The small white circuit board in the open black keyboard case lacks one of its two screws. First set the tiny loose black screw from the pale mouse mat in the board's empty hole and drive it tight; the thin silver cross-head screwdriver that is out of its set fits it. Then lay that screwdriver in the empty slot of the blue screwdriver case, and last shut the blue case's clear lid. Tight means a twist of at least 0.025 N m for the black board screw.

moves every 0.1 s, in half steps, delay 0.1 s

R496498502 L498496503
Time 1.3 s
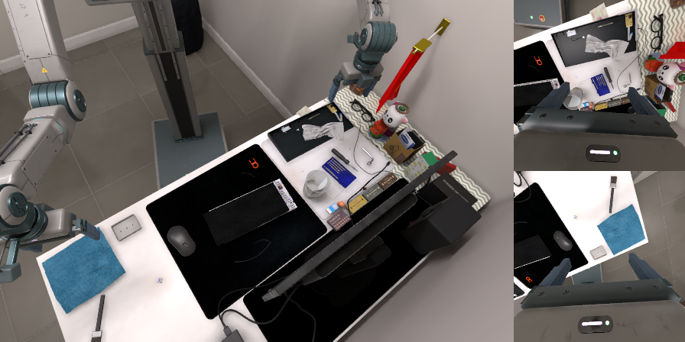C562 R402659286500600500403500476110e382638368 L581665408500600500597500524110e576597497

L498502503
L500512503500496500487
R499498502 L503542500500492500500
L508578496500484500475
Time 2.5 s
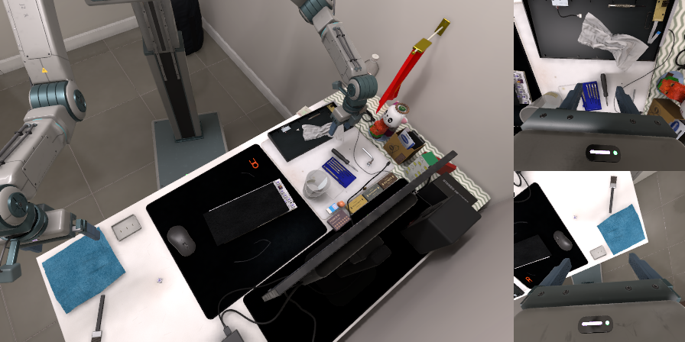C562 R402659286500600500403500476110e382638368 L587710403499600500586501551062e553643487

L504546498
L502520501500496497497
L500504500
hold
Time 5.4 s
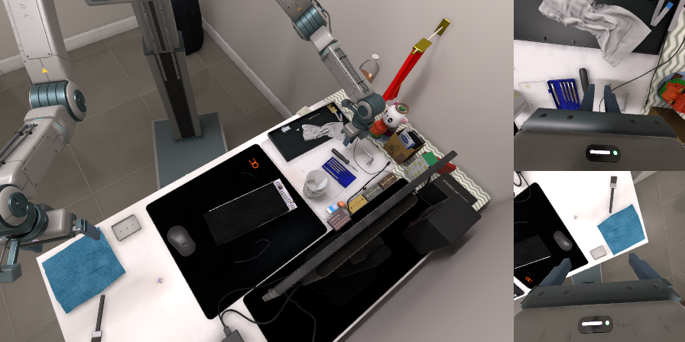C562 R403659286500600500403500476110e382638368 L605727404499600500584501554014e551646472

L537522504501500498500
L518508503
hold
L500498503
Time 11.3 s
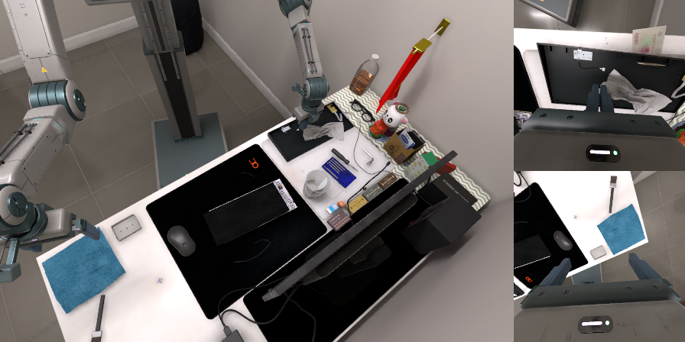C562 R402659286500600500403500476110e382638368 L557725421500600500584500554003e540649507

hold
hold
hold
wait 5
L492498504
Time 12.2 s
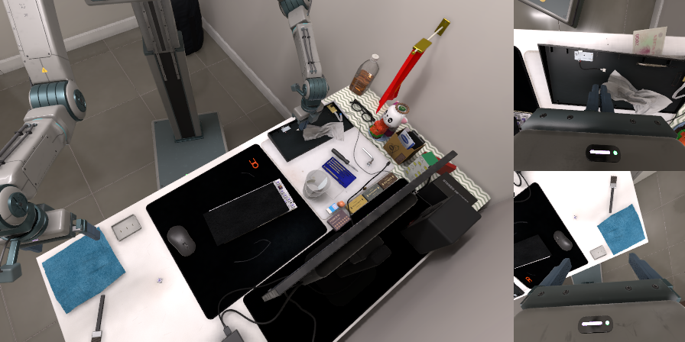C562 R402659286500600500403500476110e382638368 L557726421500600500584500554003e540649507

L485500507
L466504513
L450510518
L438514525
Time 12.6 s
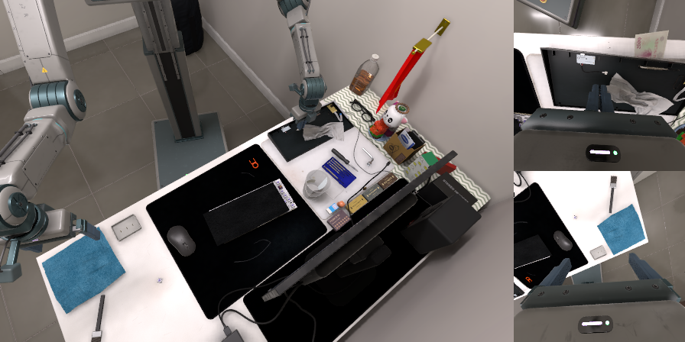C562 R403659286500600500403500476110e382638368 L553726422500600500584500554003e537650509

L434518527
L446520520
L461526517
L477524508
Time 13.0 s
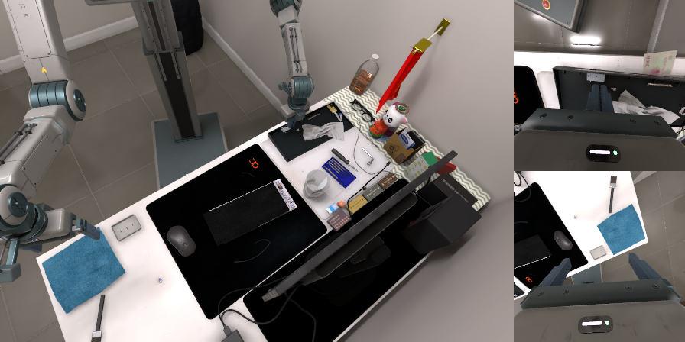C562 R402659286500600500403500476110e382638368 L544730425500600500584500554003e530653512

L489522505
L494514501
L497508500
hold
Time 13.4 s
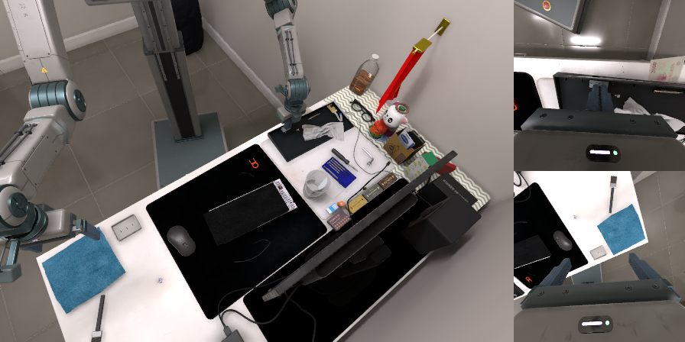C562 R402659286500600500403500476110e382638368 L543733426500600500584500554003e528655512

L499500502
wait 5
L497498500
hold
hold
hold
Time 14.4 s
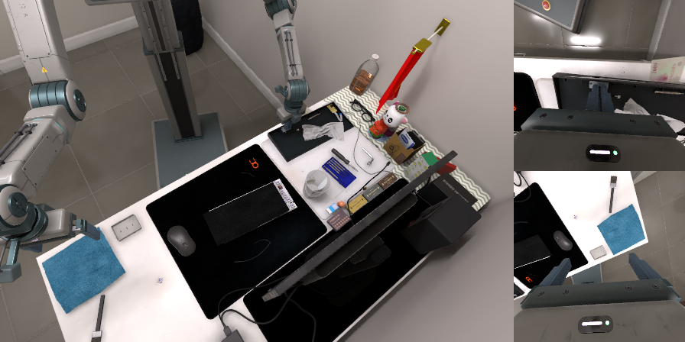C562 R402659286500600500403500476110e382638368 L543734426500600500584500554003e527655512

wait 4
L499498502
L499500502
L499502502
L499504502
hold
L497502500
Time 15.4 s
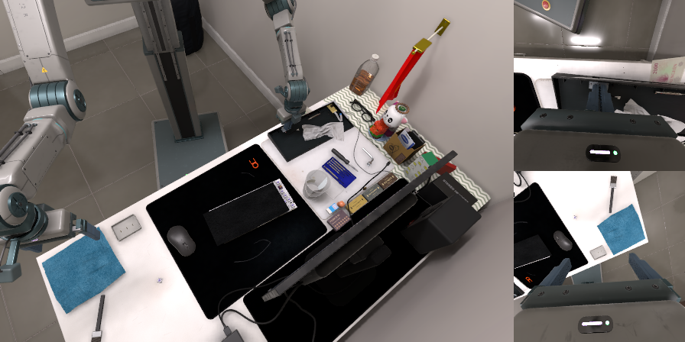C562 R402659286500600500403500476110e382638368 L543735426500600500584500554003e527656512

hold
hold
L499498502
hold
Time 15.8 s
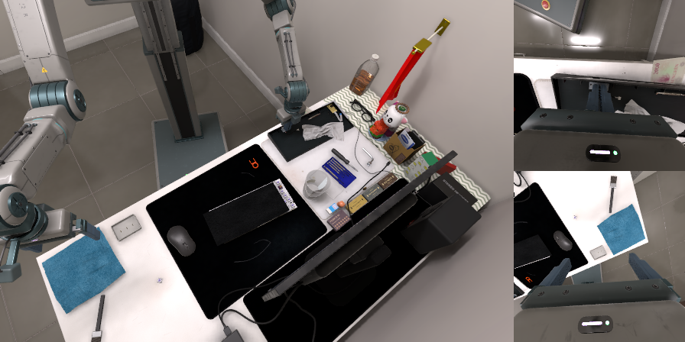C562 R402659286500600500403500476110e382638368 L543735426500600500584500554003e526656512

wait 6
L496498502
hold
hold
hold
hold
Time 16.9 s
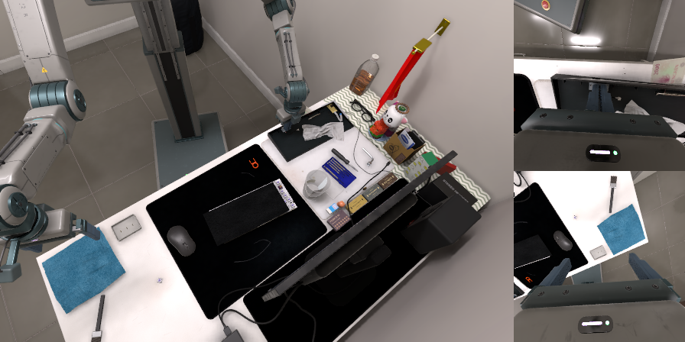C562 R402659286500600500403500476110e382638368 L543735426500600500584500554003e526656512

hold
L499498502
L499500502
L499502502
hold
L499500502
hold
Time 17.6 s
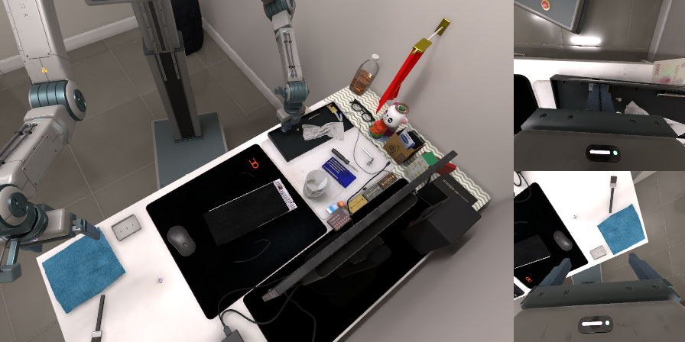C562 R402659286500600500403500476110e382638368 L543736426500600500584500554003e526656512

L499498502
hold
hold
L499498502500500500511
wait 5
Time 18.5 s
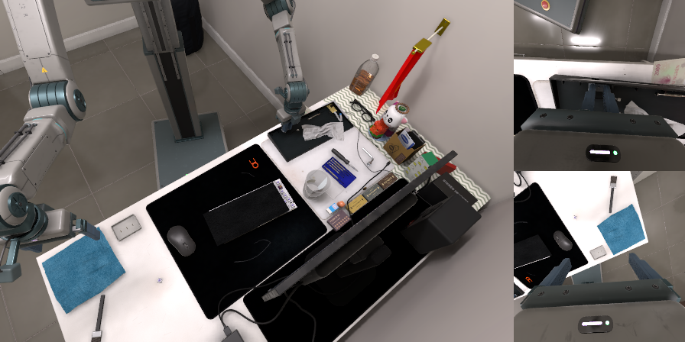C562 R402659286500600500403500476110e382638368 L543736426500600500584500554014e526656512

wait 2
R500502507500500497500 L497496500
R506512516501500496493 L497492500
R518530537504500488500 L497480500
R530548561506498482486 L499470502
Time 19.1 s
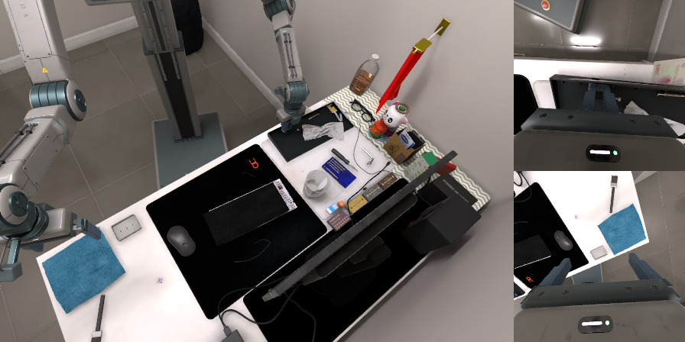C562 R403660287501600500403501476110e382640369 L543736426500600500584500554014e526656512

R539560580507498476500 L500458503500498500500
R543566592510498473494 L504452505500492500500
R545566596510500473500 L512460511500482500500
R546568597511500471493 L520472517500470500500
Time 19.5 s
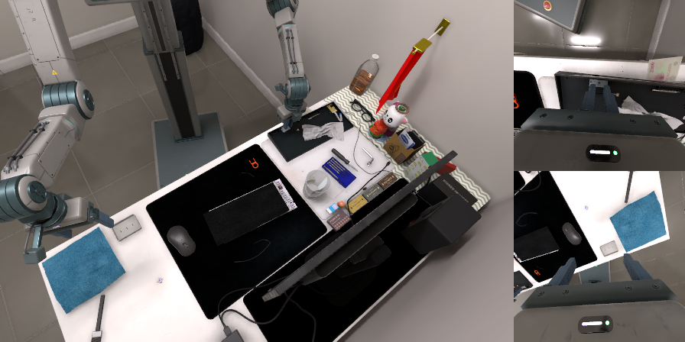C562 R410670300514599504404515475090e381651380 L543730426500600500583500556014e531652514

R546570597509498470500 L528484520500460500500
R546570597509498470492 L531492522500454500500
R546566597510498468500 L534496524500452500500
R549558596513498465491 L534496524500452500500
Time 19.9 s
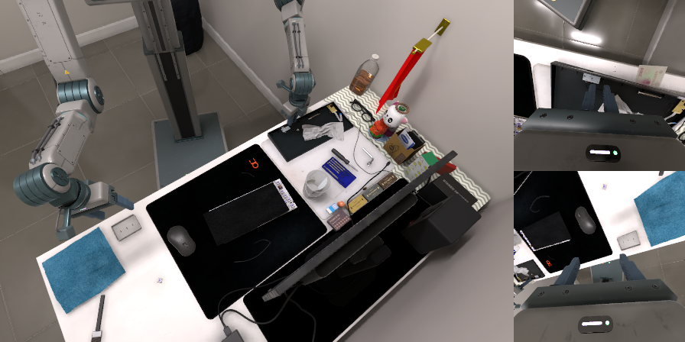C562 R418682315530595509408532476075e379661394 L548727429500600500569500573014e537647516

R548550598513498460500 L534496524500450500500
R548544598513498458491 L535496523500450500500
R548542598514498456500 L534496524500450500500
R549538596515498454491 L534494524500452500500
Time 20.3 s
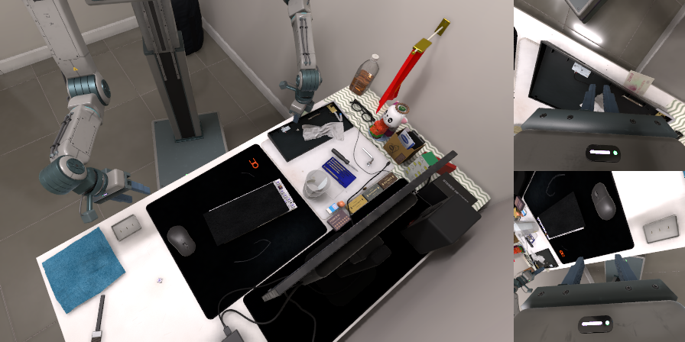C562 R426690331550585516418552478057e376668408 L554727433500600500546500589014e542641518

R550538599515498454500 L534494524500452500500
R548536598514498453491 L534496524500452500500
R548536598514498453500 L534496524500450500500
R546536597515498452491 L534496524498450499500
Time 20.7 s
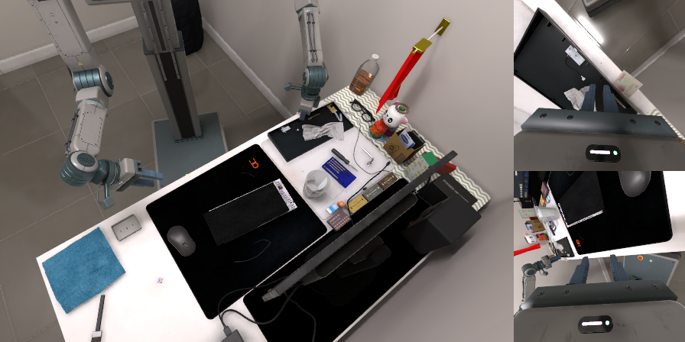C562 R434697346569568523434573482039e374672422 L560727437500600500520500598014e547635519

R546536597517498453500 L535496523498450499500
R546534597515498454492 L534496524500452500500
R544532593514498456500 L534496524500452500500
R540530588513498458500 L534496524500452500497
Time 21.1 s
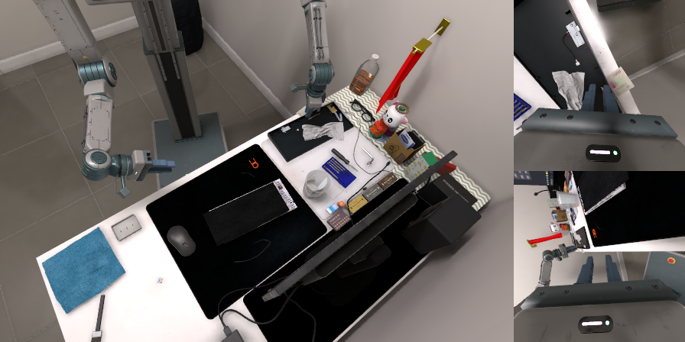C562 R443703362584546529456589488022e374674435 L566727441500600500492500600014e552629520

R530524568510498468500 L534496524500450500497
R519516546508500479500 L534496524500450500500
R510506524504500488500 L534494522500452500500
R502502511502500494497 L532496520501456498500
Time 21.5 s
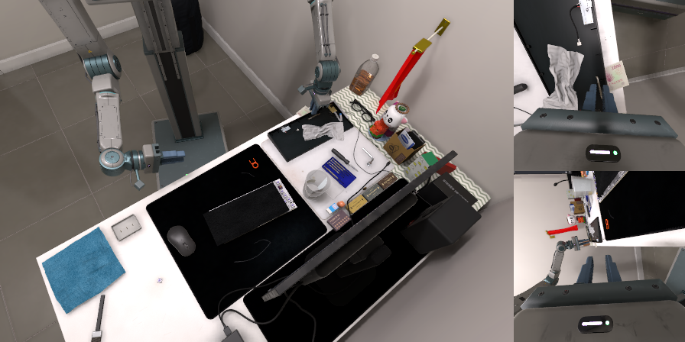C562 R448707373590529532472596493022e374675441 L572727444500600500465500594011e555624520

R499498504500500497497 L523496516501466498500
R497498500500500500497 L513496512500478500500
R497498500500500500497 L507496507500488500500
hold
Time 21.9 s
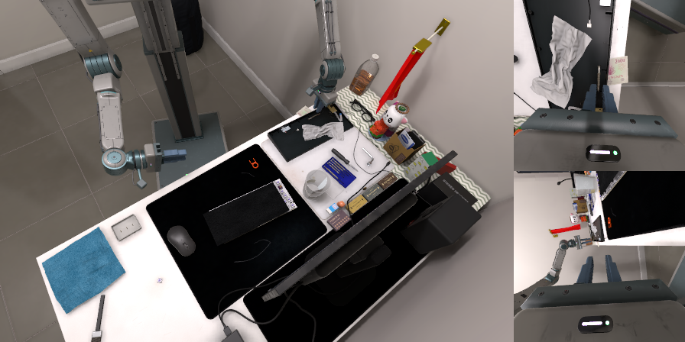C562 R448707373591527532473596494020e374675441 L576726447500600500448500585011e557621520

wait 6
R496496502
hold
hold
hold
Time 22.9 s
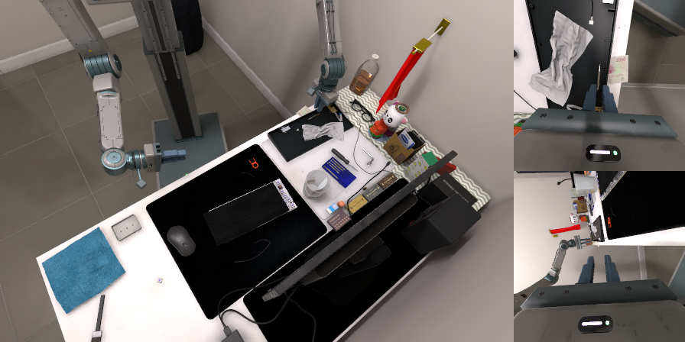C562 R448707373591527532473596494019e374675441 L576726447500600500447500585011e557621520

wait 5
L499500502
L499508502
L502522501498498499500
L504534501
L506542499500498500500
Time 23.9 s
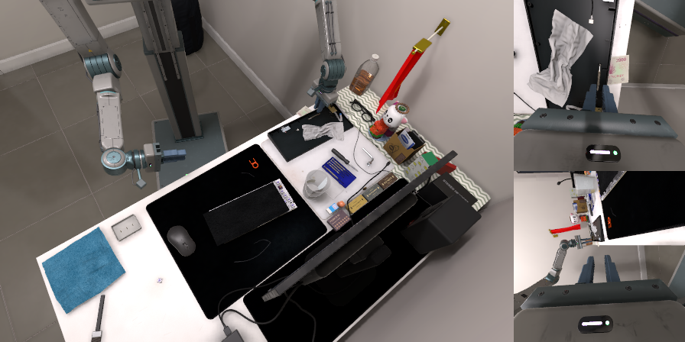C562 R448707373591527532473596494019e374675441 L576729447500600500446500584011e555625520

L503544500500498500500
L500536500
L499528502
L499518502
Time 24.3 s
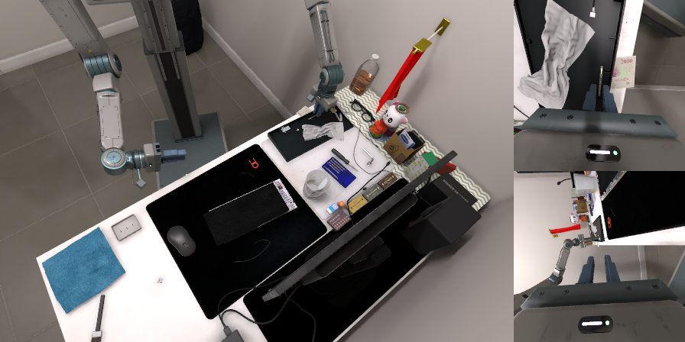C562 R448707373591528532473596494019e374675441 L577736447500600500446500584011e550633518

hold
hold
hold
hold
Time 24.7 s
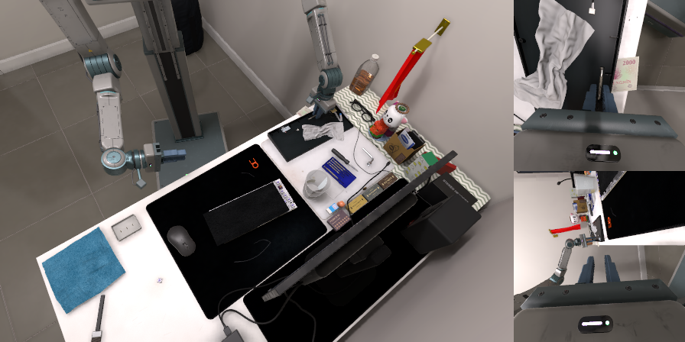C562 R448707373591527532473596494019e374675441 L577738447500600500446500584011e549634518

L497498500500500500496
hold
hold
L499496502500500500497
hold
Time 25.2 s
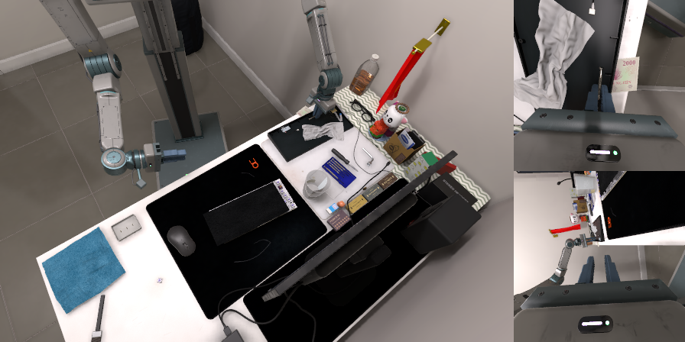C562 R448707373591527532473596494019e374675441 L577738447500600500446500584005e549634518

hold
L499496502500500500497
L499498502500500500504
hold
hold
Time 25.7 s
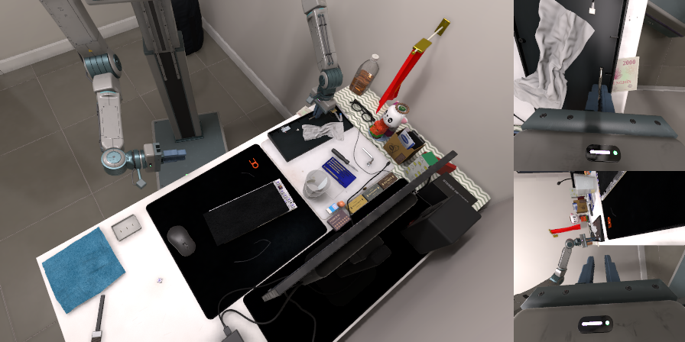C562 R448707373591527532473596494019e374675441 L577738447500600500446500584004e549634518

L497496500
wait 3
L499492502
L497482500
L496464499
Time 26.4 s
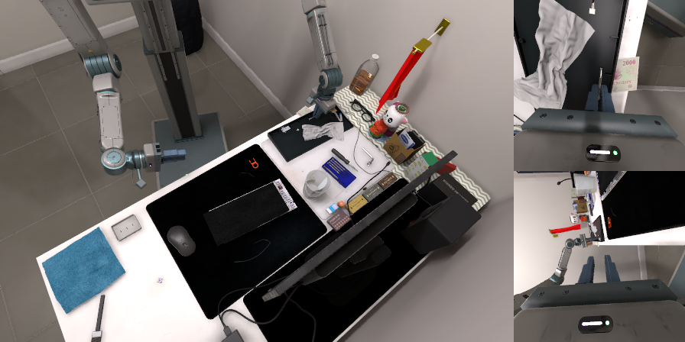C562 R448707373591527532473596494019e374675441 L577738447500600500446500584005e549633518

L490448497498504499500
L472446487494514501500
L449452476490526503500
L427464465488536506500
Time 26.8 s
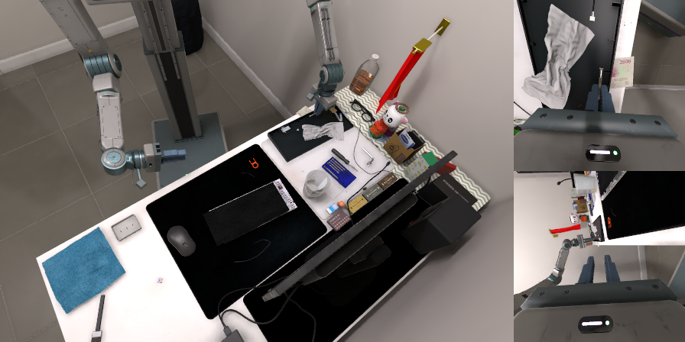C562 R448707373591527532473596494019e374675441 L575731445500600498449501586005e554626520

L414472458485542507500
L408478457483546507500
L405480454483548507500
L405480454483548507500
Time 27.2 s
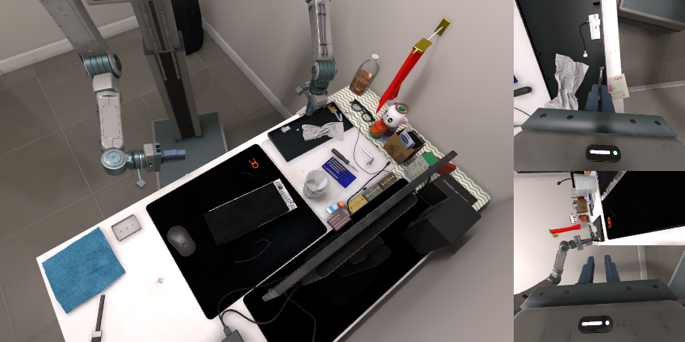C562 R448707373591527532473596494019e374675441 L562726439495599491470507595005e551628522

L405478454483548507500
L405480454483548507500
L404480456483548507500
L405480454483548507500
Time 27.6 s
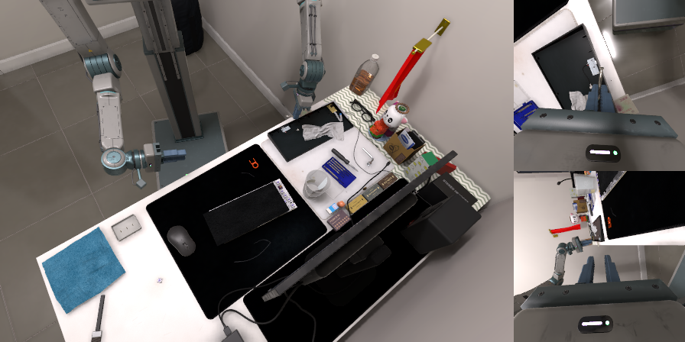C562 R448707373591527532473596494019e374675441 L547724431487598484497516599005e545634523

L404478456483548507500
L404478456483548507500
L404478456483548507500
L404478456483548507500
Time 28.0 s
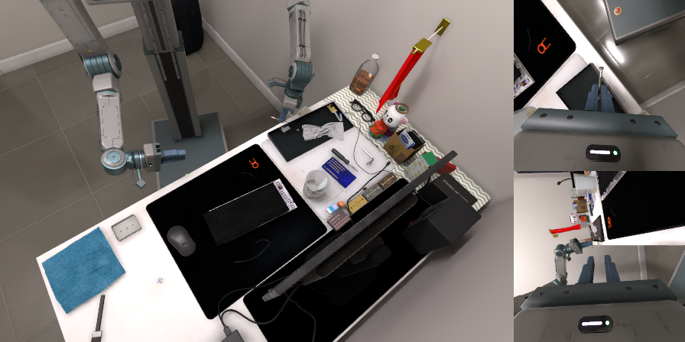C562 R448707373591527532473596494019e374675441 L531721424478595479522526594005e537643521

L404480456483548507500
L404480456483548507500
L404480456483548507500
L404478456483548507500
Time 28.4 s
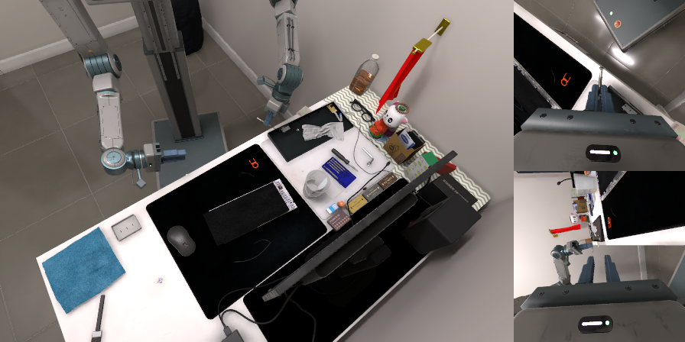C562 R448707373591527532473596494019e374675441 L516718416469592477545536582005e525654517

L403478457483548507500
L404478459484548506500
L404478459485548507500
L404478459485548507500
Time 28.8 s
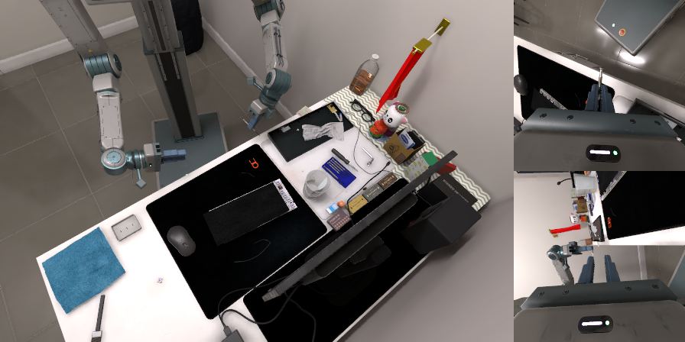C562 R448707373591527532473596494019e374675441 L500715409459589478564545563005e511663510

L404478459483548507500
L403478460483548507500
L405480461483548507500
L406478460483548507500
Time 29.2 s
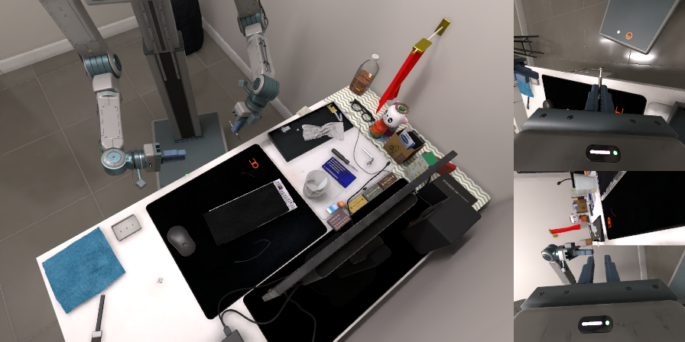C562 R448707373591527532473596494019e374675441 L485712402450585483576552539005e495671500

L406480460483548507500
L406480460483548507500
L407480461485546507500
L411486463488538506500
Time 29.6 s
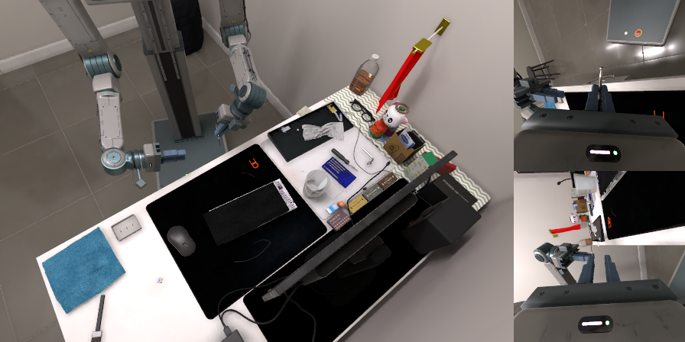C562 R448707373591527532473596494019e374675441 L470709396443582489581558513005e479675488

L418492466489530505500
L426500469493518503500
L435506473
L452506481
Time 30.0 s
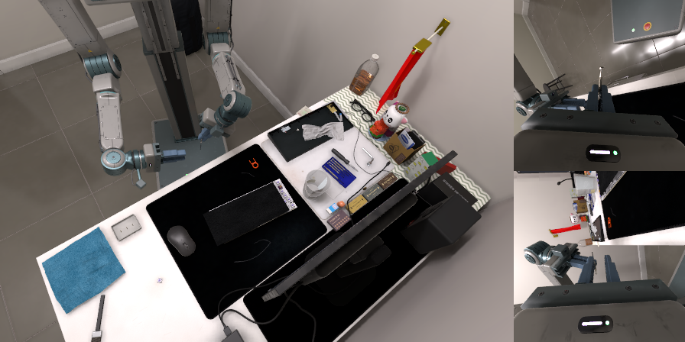C562 R448707373591527532473596494019e374675441 L457708390440580494580560497005e464674479

L469506485
hold
L494500498
hold
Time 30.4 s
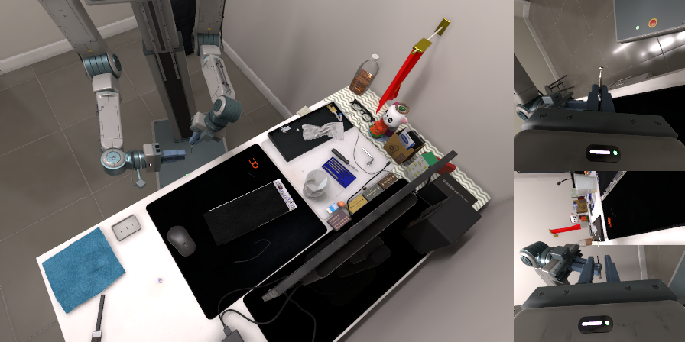C562 R447707373591527532473596494019e374675441 L452709387440580495580560496005e460674477

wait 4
L500498503
hold
hold
R502498504
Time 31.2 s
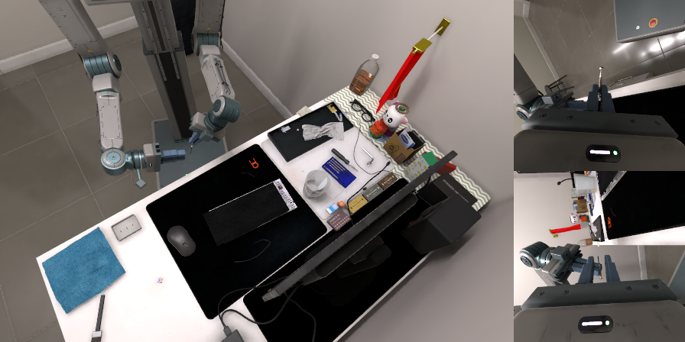C562 R448707373591527532473596494019e374675441 L452709388440580495580560496005e460674477

R505498503
R513500507
R520500510
R525502513
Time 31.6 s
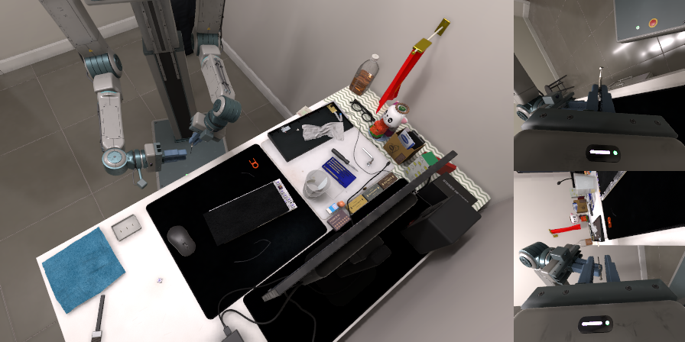C562 R449707374591527532473596494019e376675442 L452709388440580495580560496005e460674477

R525502513
R522500511
R514500508
hold
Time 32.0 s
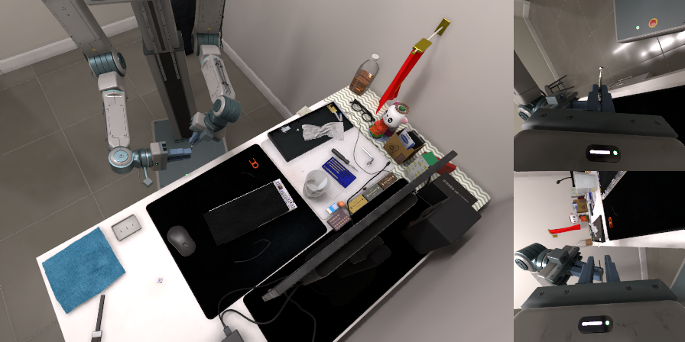C562 R453708375591527532473596493019e379674443 L452709388440580494580560496005e460674477

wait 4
R502498501
hold
hold
R500498503
hold
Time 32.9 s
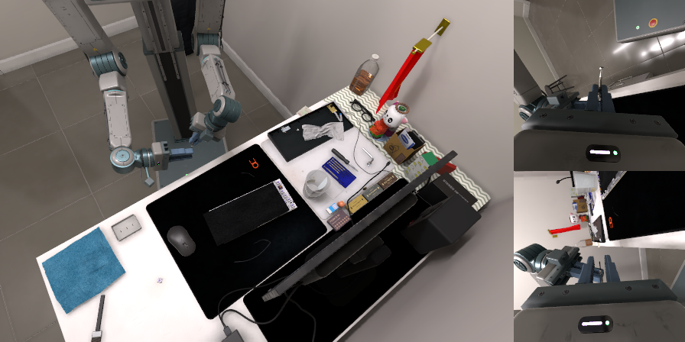C562 R453708376591527532473596494019e379674443 L452709388440580495580560496005e460674477

hold
R499498502500500500481
hold
hold
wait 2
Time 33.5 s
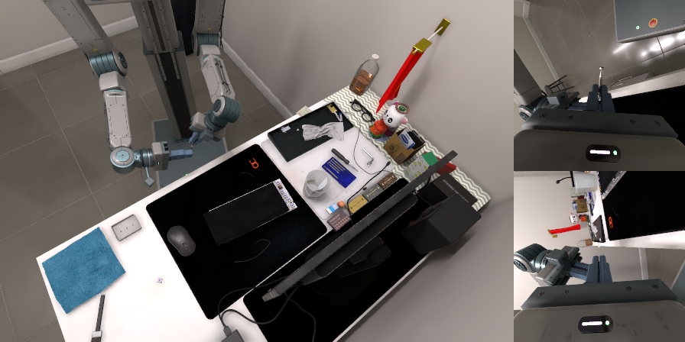C562 R453708375591527532473596494001e379674443 L452709388440580495580560496005e460674477

hold
hold
hold
L499498502500500500540
hold
hold
hold
R500496503
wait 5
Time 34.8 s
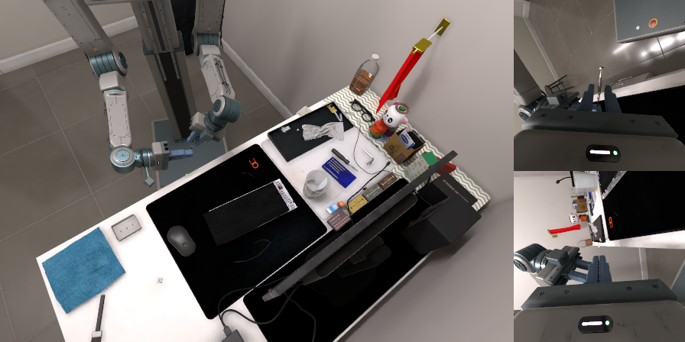C562 R454708376591527532473596494001e379674443 L452709388440580495580560496041e459674477

hold
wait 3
R499498502520506507500 L502496501
R499498502543514516500 L504494498
R499498502569520524500 L507488493
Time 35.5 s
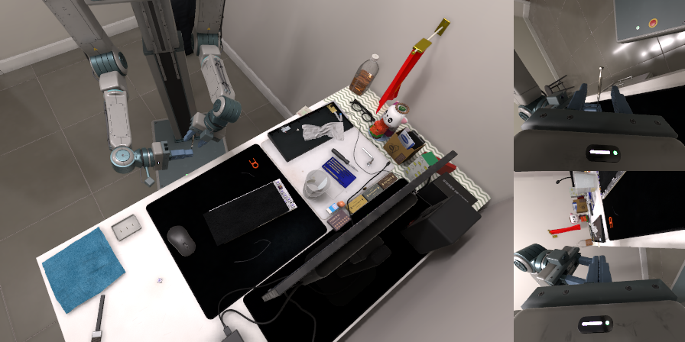C562 R453708376591527532471596499001e379674443 L452709388440580495580560496045e460674477

R499498502586526532500 L511482488
R500498500598530535500 L514478483
R500498500601532538500 L515476479
R502498501602532536500 L511480474
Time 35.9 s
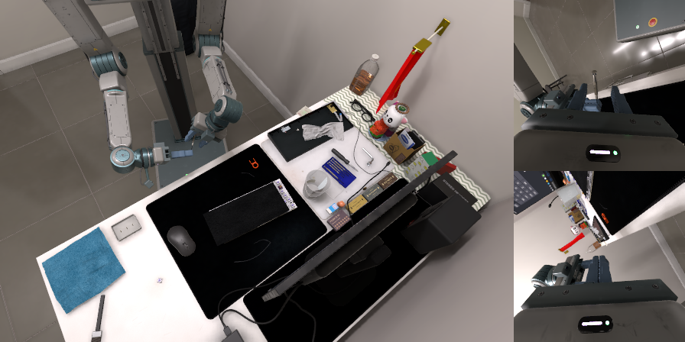C562 R453708376591528532459579547001e379674443 L453707385440580495580560496045e462674474

R500498503602532536500 L507486470
R499498502604532537500 L502490467
R499498502602530536500 L500492466
R499498502593528532500 L498496469
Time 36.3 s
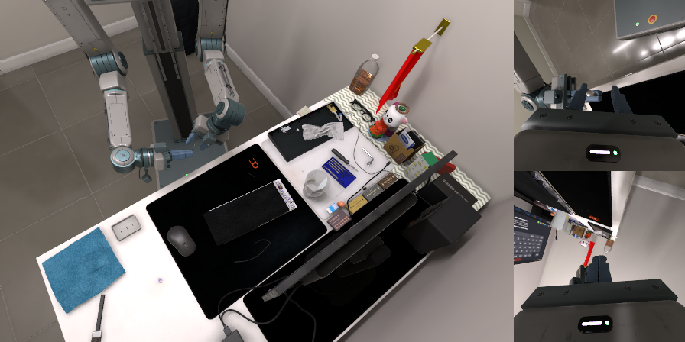C562 R454708376591528532460530587000e379674443 L455705380440580495580560496045e464674469

R499498502578524529500 L497500473
R499498502550516519500 L496502482
R499496502527508510500 L497502490
hold
